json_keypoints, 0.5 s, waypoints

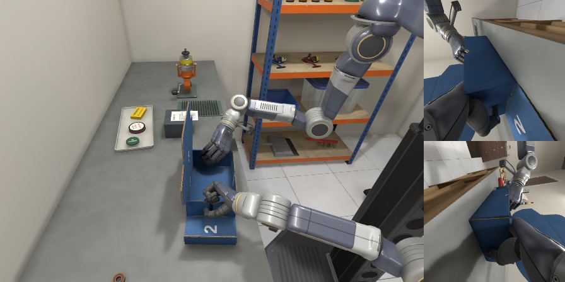R 533 -102 31, 64 21 -74, -16 98 15, 6, tips 15 31 126, 20 52 124, 4 53 125, -13 53 122, -27 54 109. L 533 101 29, 81 9 -58, -12 99 -1, 0, tips 15 -34 107, 20 -48 107, 7 -46 62, -10 -42 56, -22 -42 51. Base. Camera 487 532 616, 4 -79 -61, -100 -6 1
{"right": {"points": [455.6, -127.8, 119.2, 534.9, -114.8, 29.1, 530.7, -89.3, 32.9], "thumb": [14.9, 31.3, 125.6], "index": [20.4, 52.1, 124.0], "middle": [4.4, 52.8, 124.7], "ring": [-12.9, 52.6, 121.9], "little": [-27.4, 54.1, 109.5]}, "left": {"points": [436.0, 89.8, 98.1, 532.2, 110.6, 28.7, 534.6, 90.8, 28.9], "thumb": [15.1, -34.4, 107.1], "index": [19.7, -48.3, 107.1], "middle": [6.6, -46.2, 61.7], "ring": [-9.9, -42.3, 56.2], "little": [-21.9, -42.1, 50.9]}, "base": [0.0, 0.0, 0.000]}

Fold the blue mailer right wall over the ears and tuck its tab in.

{"right": {"points": [457.8, -130.2, 99.1, 536.6, -111.4, 10.0, 533.0, -92.0, 13.2], "thumb": [16.6, 51.4, 119.4], "index": [20.3, 49.4, 123.2], "middle": [4.4, 50.6, 123.4], "ring": [-12.6, 50.7, 121.0], "little": [-27.2, 53.2, 109.3]}, "left": {"points": [435.9, 89.1, 86.2, 533.5, 108.4, 18.3, 535.5, 88.5, 18.6], "thumb": [18.6, -48.1, 99.2], "index": [21.5, -37.7, 99.2], "middle": [6.5, -45.3, 63.1], "ring": [-10.0, -42.5, 56.2], "little": [-21.5, -42.2, 50.8]}}
